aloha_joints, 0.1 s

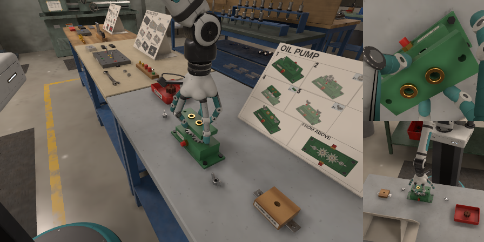R joints -4 40 100 1 39 -10, 616 39 98, 0 1 -100, 97 23 0, 57, tips 0 -37 146, 89 -29 145, 20 30 146, -20 30 146, -90 -29 145. Torso joints 750. Base. Camera 422 -411 432, 26 78 -57, 95 -31 0
[-0.067, 0.699, 1.751, 0.011, 0.684, -0.171, 0.36, 0.000, -0.037, 0.146, 0.089, -0.029, 0.145, 0.020, 0.030, 0.146, -0.020, 0.030, 0.146, -0.090, -0.029, 0.145, 0.750, 0.000, 0.000, 0.000]

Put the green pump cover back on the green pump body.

[-0.061, 0.713, 1.738, 0.004, 0.678, -0.170, 0.27, 0.000, -0.010, 0.133, 0.089, -0.028, 0.145, 0.013, 0.008, 0.137, -0.013, 0.009, 0.137, -0.089, -0.029, 0.145, 0.751, 0.000, 0.000, 0.000]
